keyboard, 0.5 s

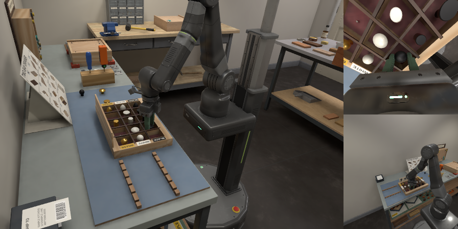R -60 612 910, 0 100 0, 34 0 94, 34. Base. Camera 660, 3 52 85, 100 -6 0

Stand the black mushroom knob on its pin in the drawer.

> f3 z15
